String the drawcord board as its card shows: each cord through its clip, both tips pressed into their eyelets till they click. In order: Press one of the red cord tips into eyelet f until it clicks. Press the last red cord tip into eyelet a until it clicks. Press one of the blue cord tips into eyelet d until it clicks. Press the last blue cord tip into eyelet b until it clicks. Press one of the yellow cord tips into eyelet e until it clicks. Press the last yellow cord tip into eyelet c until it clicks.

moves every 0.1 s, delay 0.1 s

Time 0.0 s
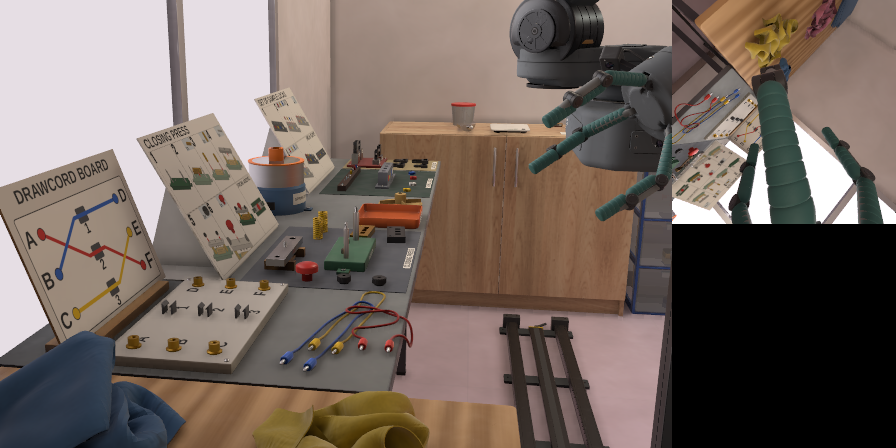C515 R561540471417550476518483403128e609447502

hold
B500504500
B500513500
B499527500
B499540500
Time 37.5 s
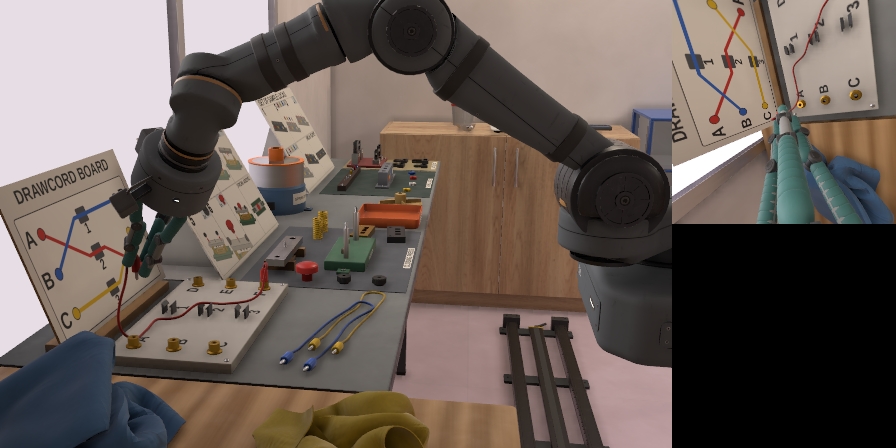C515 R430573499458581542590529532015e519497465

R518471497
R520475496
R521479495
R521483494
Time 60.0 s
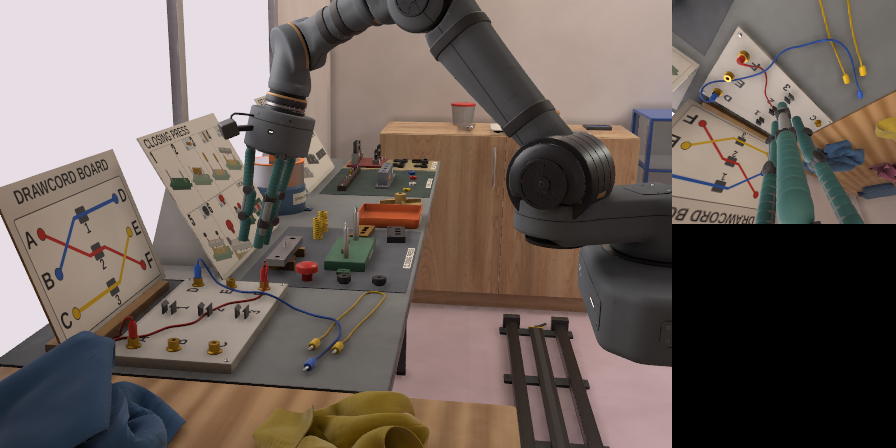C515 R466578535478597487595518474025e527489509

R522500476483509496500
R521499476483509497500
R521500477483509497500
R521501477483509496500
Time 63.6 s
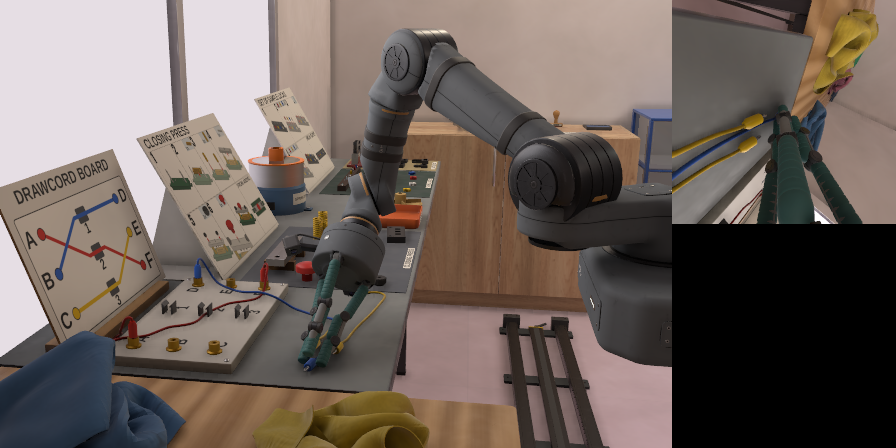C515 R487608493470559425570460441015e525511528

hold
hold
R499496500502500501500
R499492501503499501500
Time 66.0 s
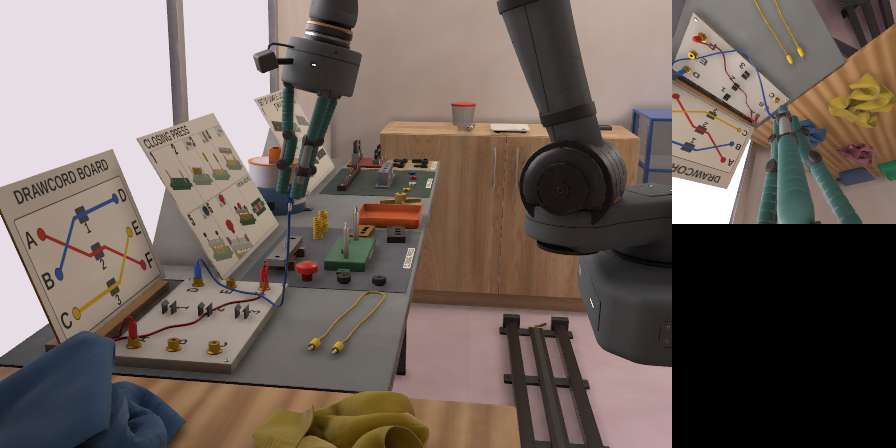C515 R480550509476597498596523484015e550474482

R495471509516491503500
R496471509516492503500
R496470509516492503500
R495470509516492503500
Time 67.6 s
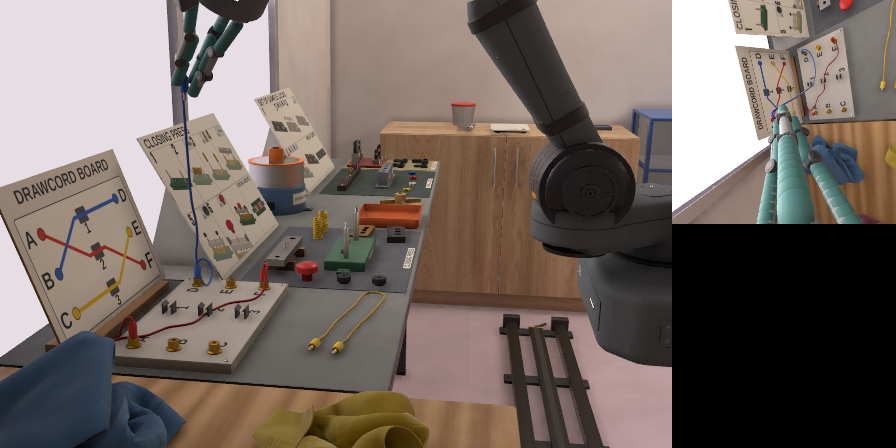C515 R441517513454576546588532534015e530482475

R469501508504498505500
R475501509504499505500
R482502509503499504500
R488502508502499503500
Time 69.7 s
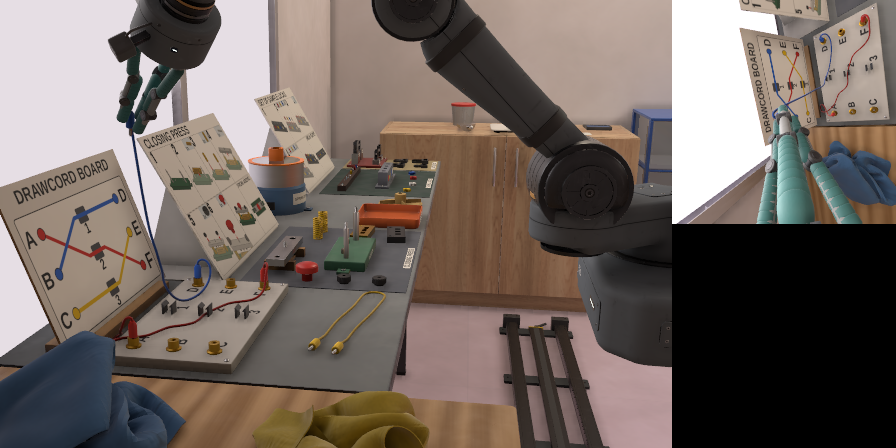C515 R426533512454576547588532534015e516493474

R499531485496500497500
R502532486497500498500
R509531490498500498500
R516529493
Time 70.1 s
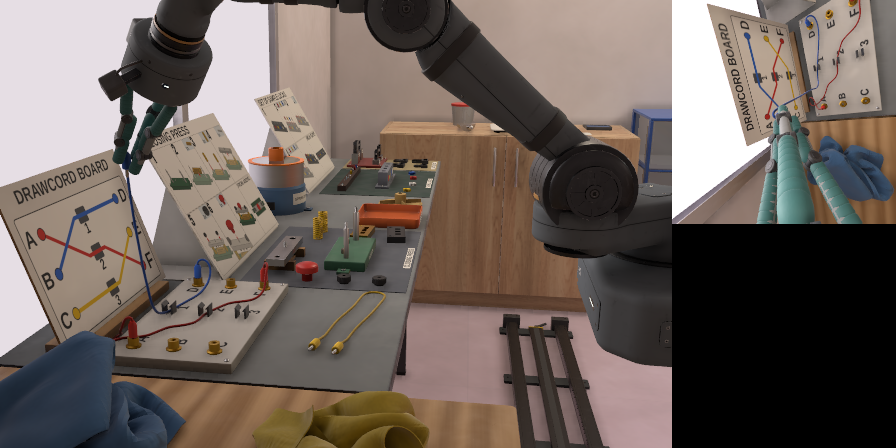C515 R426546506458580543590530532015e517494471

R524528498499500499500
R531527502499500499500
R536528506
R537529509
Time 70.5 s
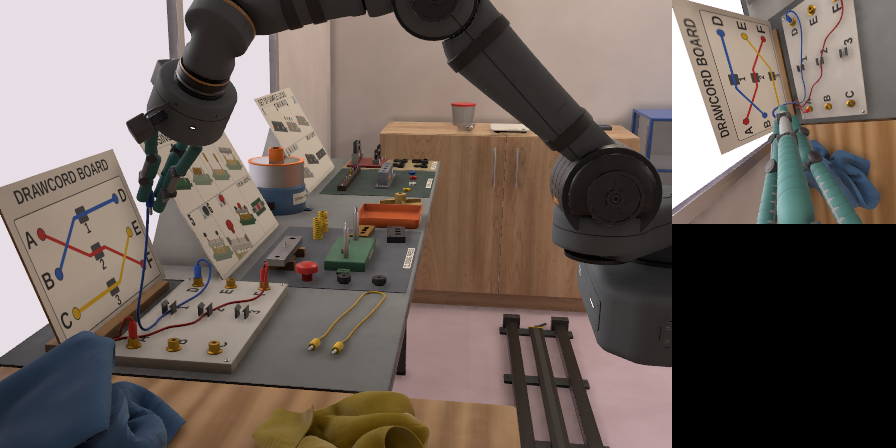C515 R437559506458580542590530532015e528489468

R531532507
R522534502
R509533494500500498500
R498530486
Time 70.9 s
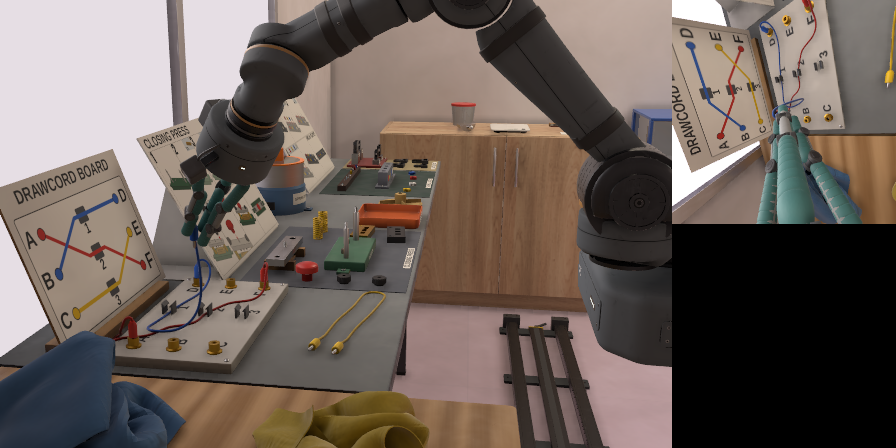C515 R449572509459581542590529532015e532490466

R490528480501500499500
R485526477501500499500
R485525479
R487524484
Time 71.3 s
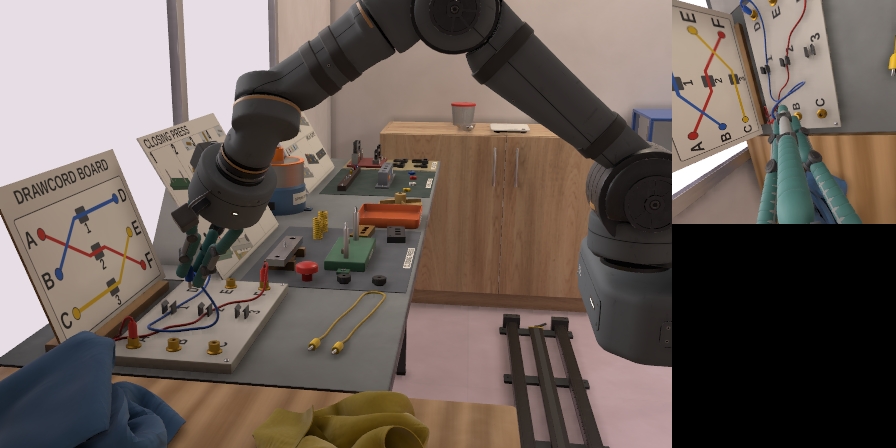C515 R445584500461581543591527532015e525498462

R491522490
R496519495
R498515498
R500510500
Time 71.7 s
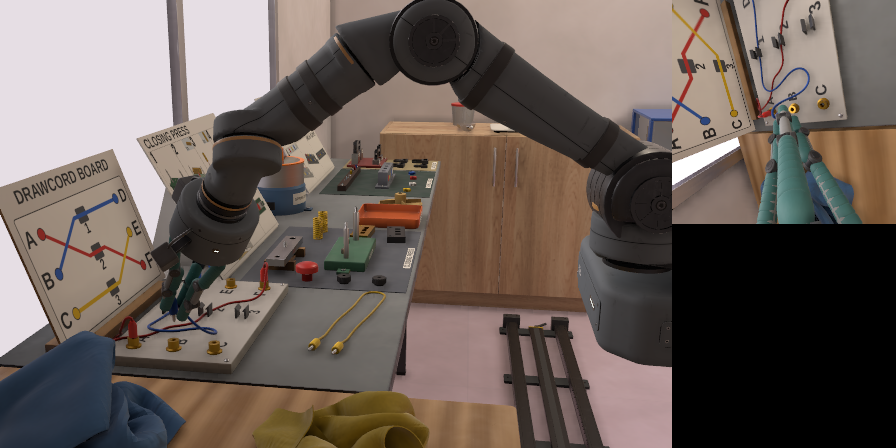C515 R441594496460581543591527532015e521504460

R501506500
hold
hold
hold
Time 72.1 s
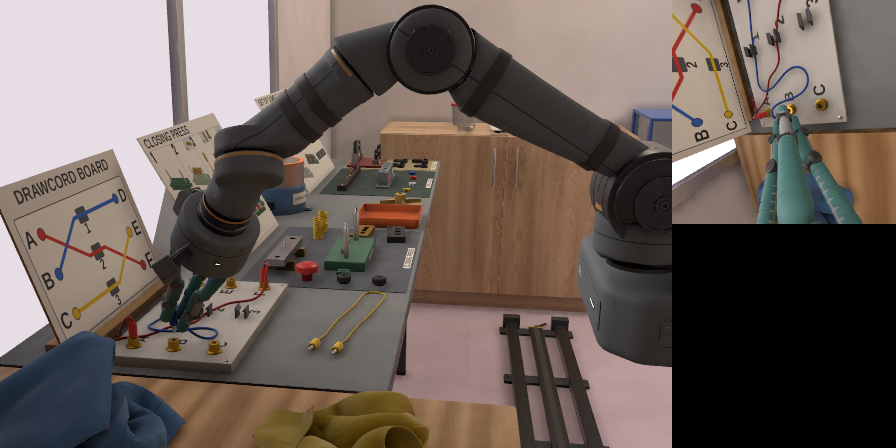C515 R441596496460581543591527532015e521505460

R499501501
R499504501
R499507500499500501500
R499507500
R500507500500500500500
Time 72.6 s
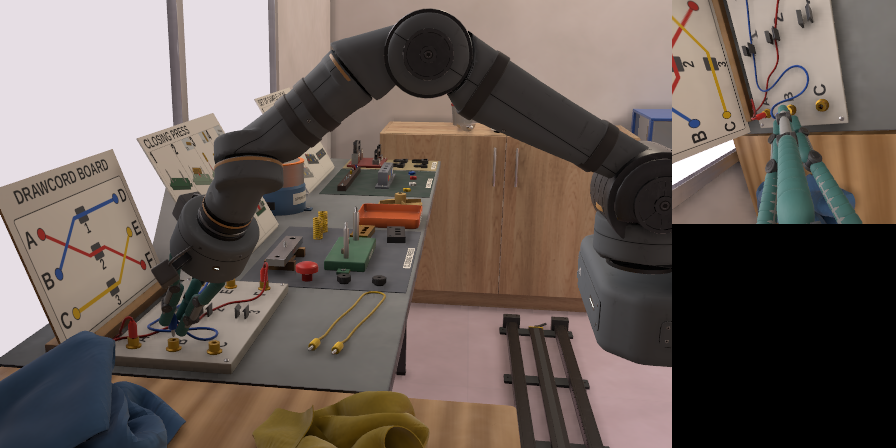C515 R441598496460581542590528532015e521506461

R500506500
R500507499
R500508499
R500509499
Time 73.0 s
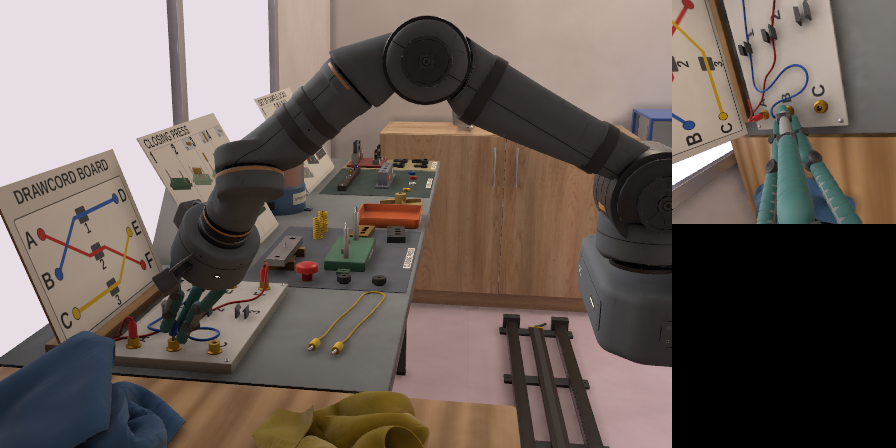C515 R441600496460581543590528532015e520508460

R501509499
R501510499
R501510499
R501511498
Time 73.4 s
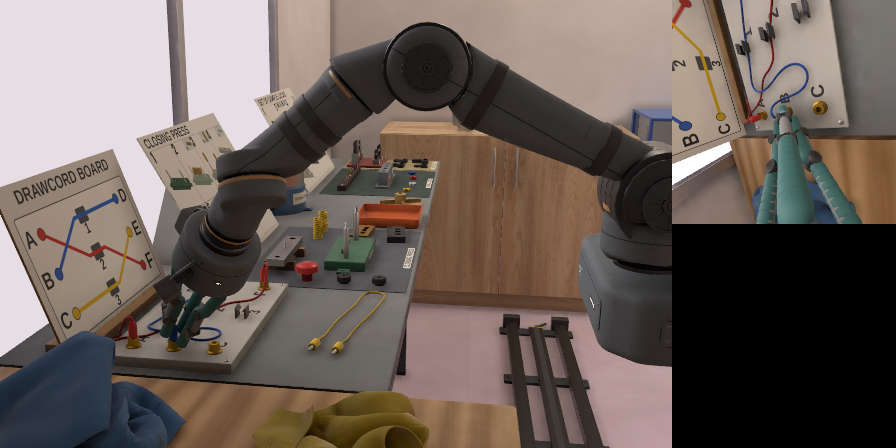C515 R441602496459580543590529532015e520509460

R501513498
R501514498
R502515499
hold
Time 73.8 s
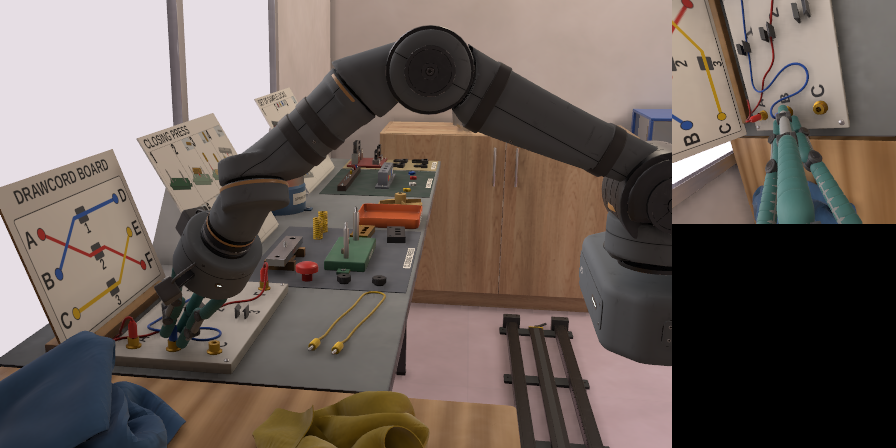C515 R441602496458579544590530533015e521510460

hold
R502509498
R502504498
R502500498
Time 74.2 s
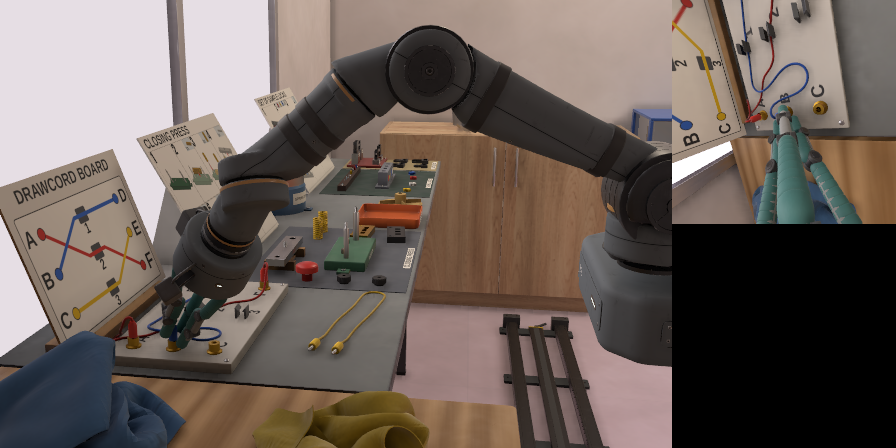C515 R441602496459580543590529532015e521509460

R502497499
hold
hold
R502496498500500500510
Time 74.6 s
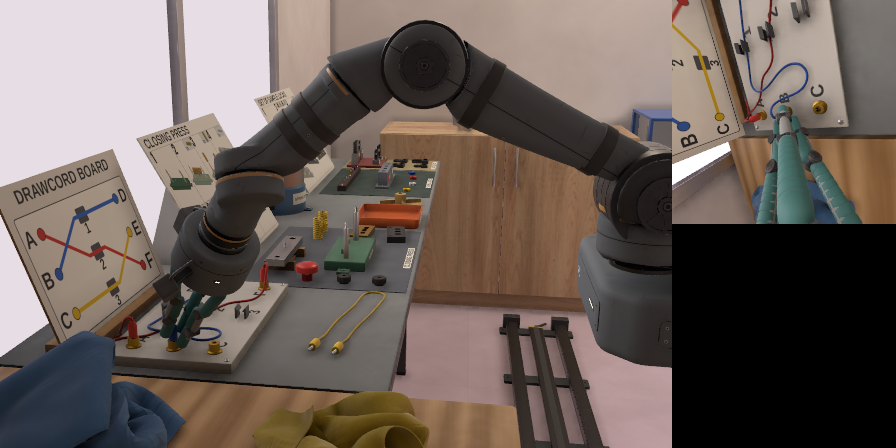C515 R441602496460581542590528532015e520509460

R503494497
R503493497
R504493497
R504489496
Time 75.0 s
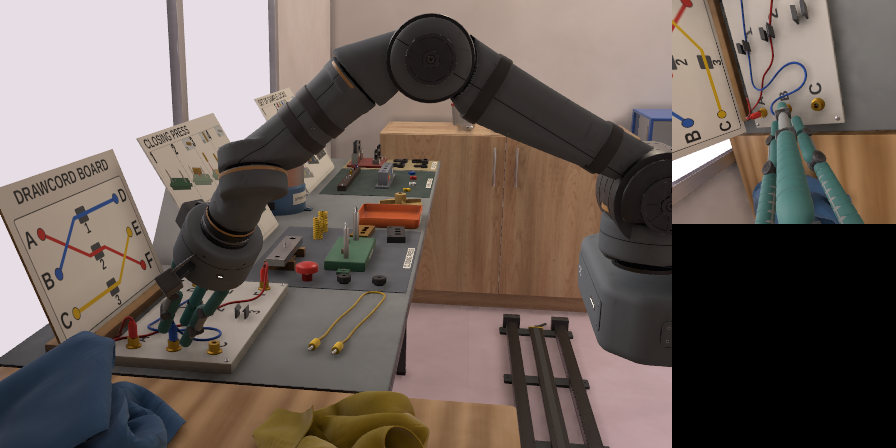C515 R442599495460581542590528532025e522506460

R504486495
R503491497
hold
R500501500
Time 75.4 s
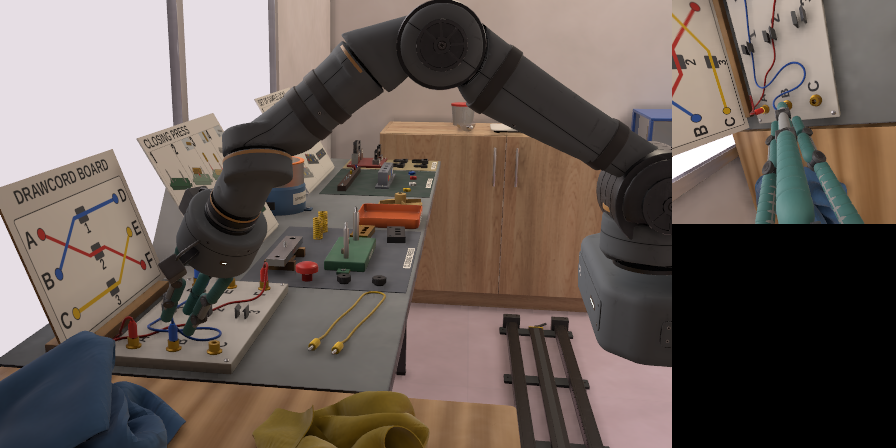C515 R444595494460581542590528532025e524503459

hold
hold
hold
R504490503496502499500
R508480505491505498500
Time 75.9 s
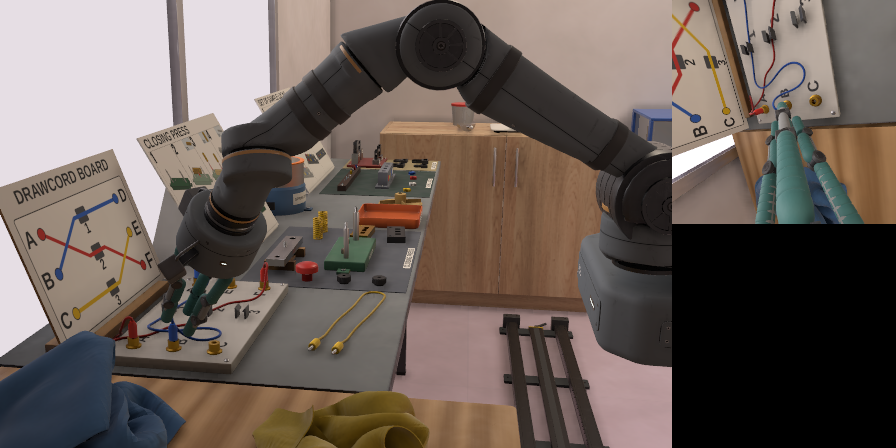C515 R444594494461582541591528531025e524502460

R512472508487507498500
R515470509485509497500
R518474509483509496500
R520482510483509496500
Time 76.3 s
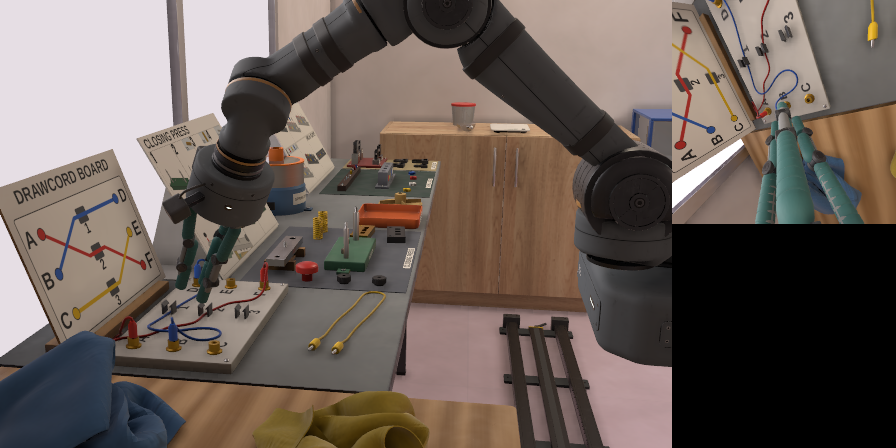C515 R451582497469591527595529513025e527491468

R521490512483509497500
R522497512483509496500
R522499512483509496500
R523500512483509496500
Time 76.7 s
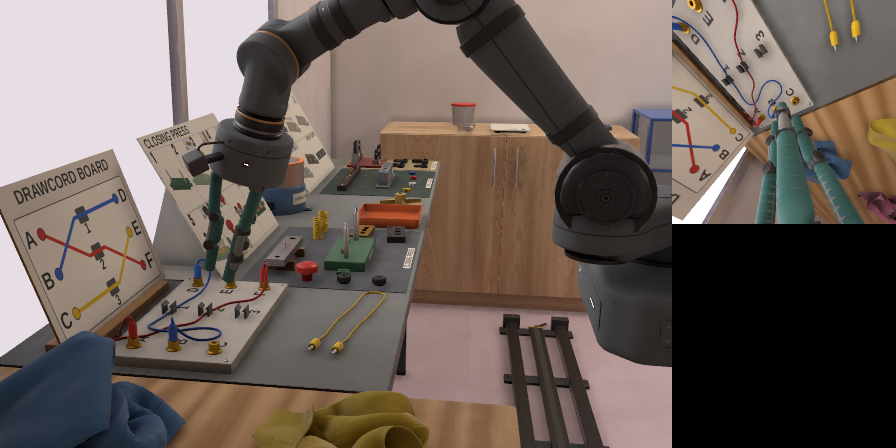C515 R460579502476597508597525494025e530486479

R523500513483509497500
R523499513483509497500
R523500512483509496500
R522499512483509496500
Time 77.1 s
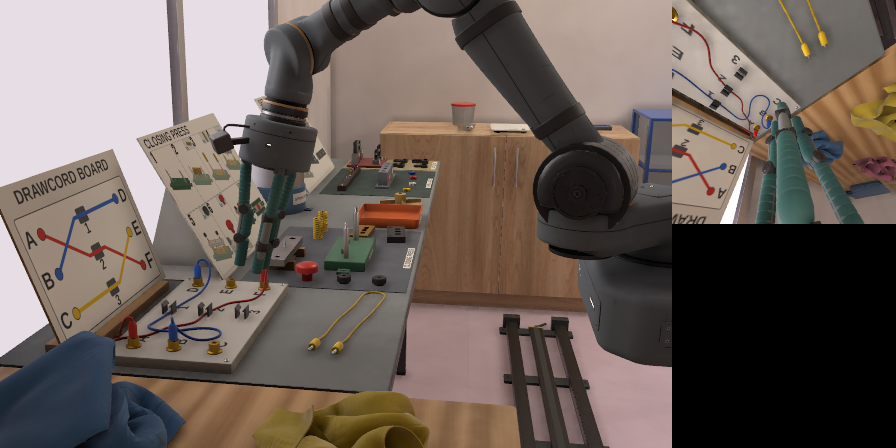C515 R469579507480597487596516475025e532485490

R522499512483509496500
R523500512483509497500
R522501512484509497500
R521502512484509496500
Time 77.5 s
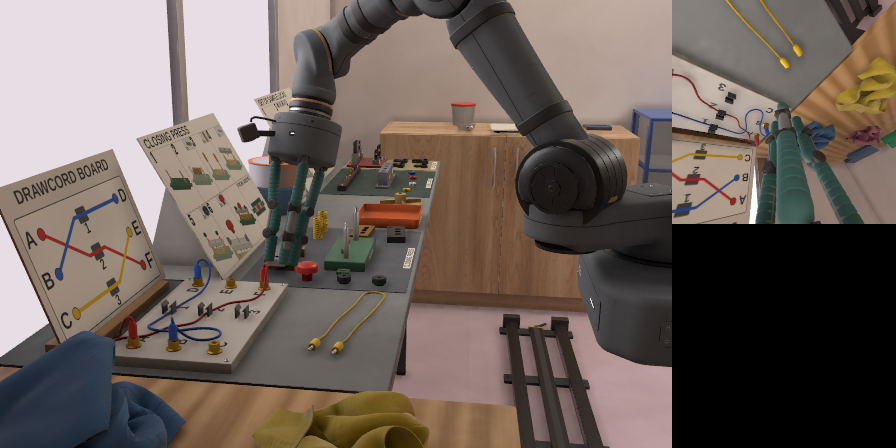C515 R479578513481592466592504460025e533485503

R519507510483509496500
R518513509483509496500
R516519508483509496500
R514523507484509497500
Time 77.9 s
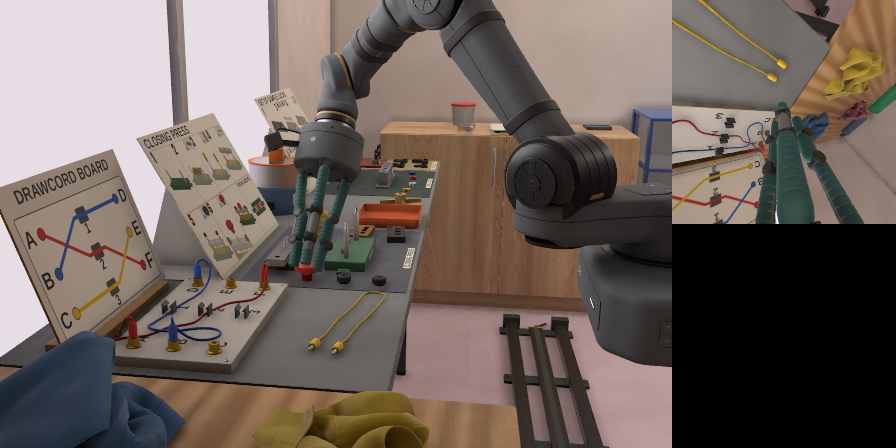C515 R486583517481582446585487449025e533491518

R512525507484509497500
R512525506484508497500
R512525506484508497500
R512524506485508497500
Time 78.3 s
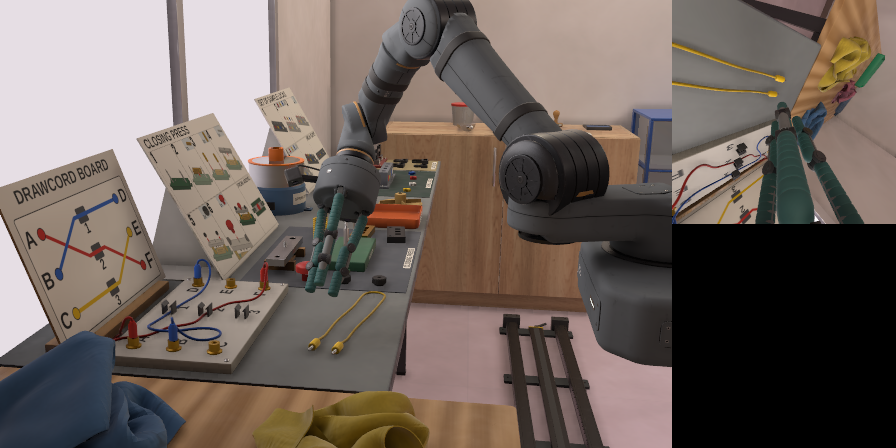C515 R491594520476568430577469444025e532502536

R510519506488507497500
R507514504492505498500
R503508502496503499500
hold
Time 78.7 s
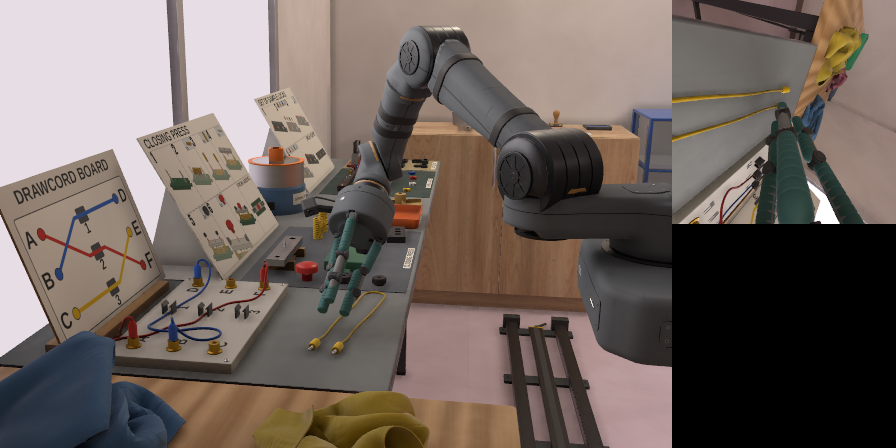C515 R494600522472558424571459443025e533511546

hold
hold
hold
R495502492
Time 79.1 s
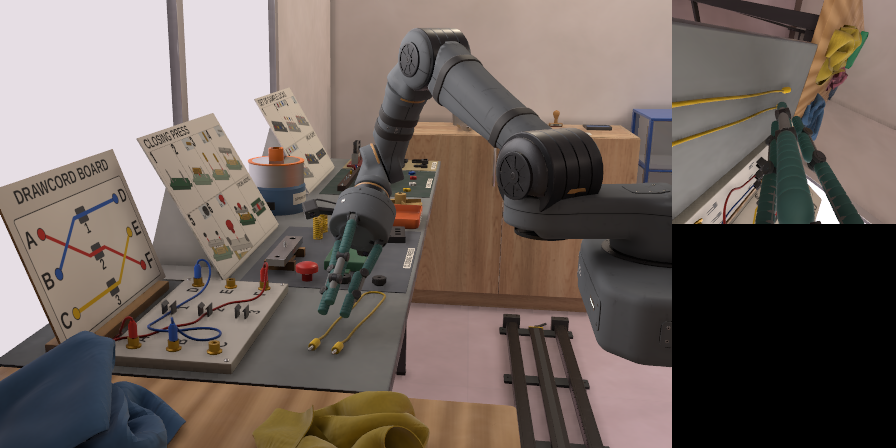C515 R494600522472559424571459443025e533511545

R490505484
R488507480e492503484
R488507482
R491507486
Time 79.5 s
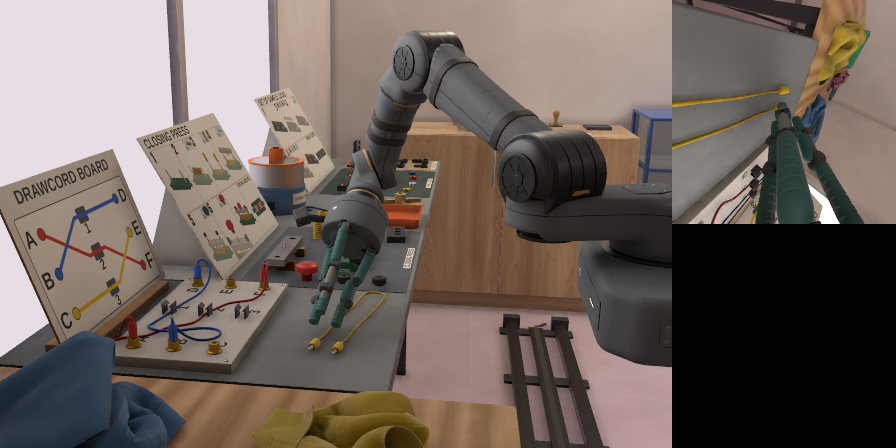C515 R490603514473559424571459443025e529512540

R495508490
R497510493
R497510494
R498507496
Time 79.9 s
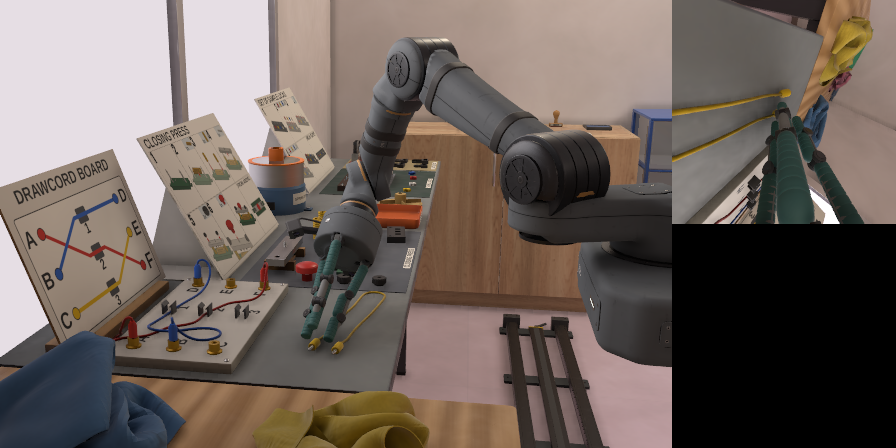C515 R488607510473559424571459443025e527515539

R499504499
hold
hold
R500502499501500500490
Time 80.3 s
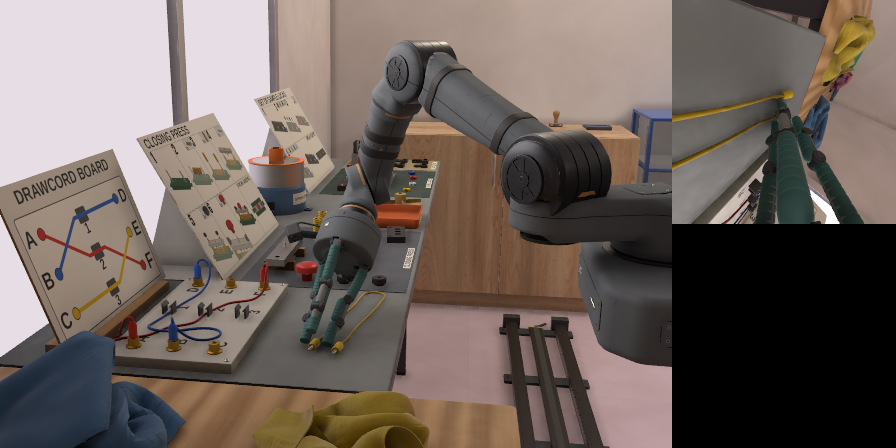C515 R488607510472559424571459443025e527515539

R500502499501500500490
R499502499500500500476
R499501500
hold
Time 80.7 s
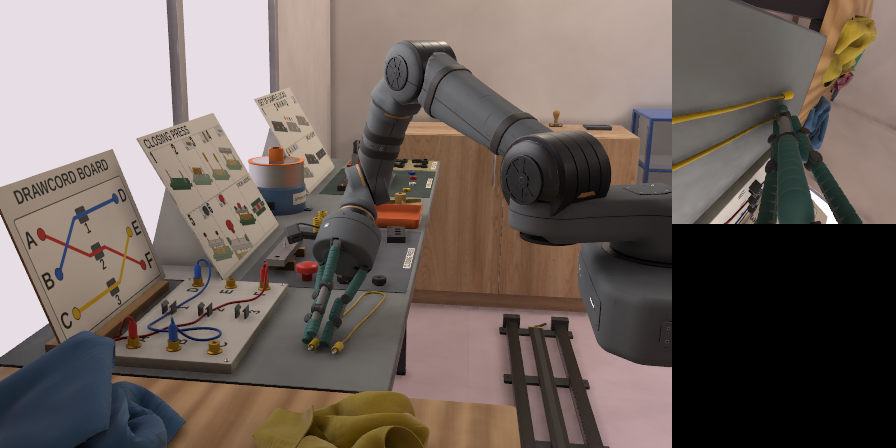C515 R488608510473559424571459443016e527515539

hold
hold
hold
R500489501504499501500
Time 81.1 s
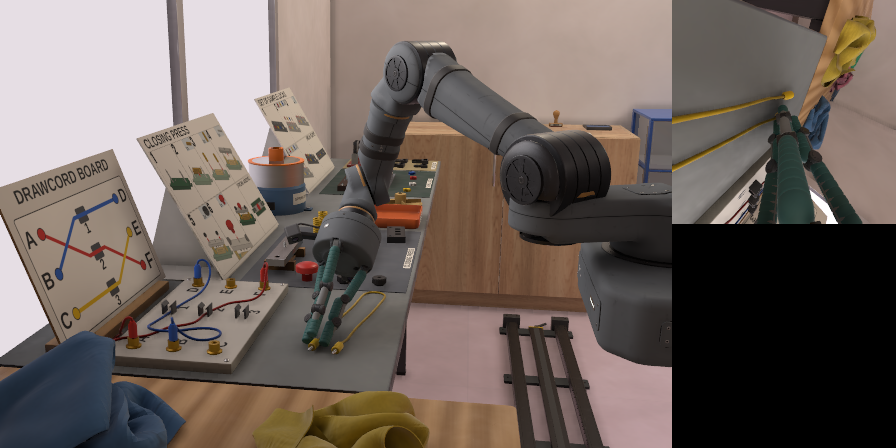C515 R488608510472559424571459443015e527515539

R500479501508497502500
R498476502510495502500
R494479505510494502500
R488483509511492502500
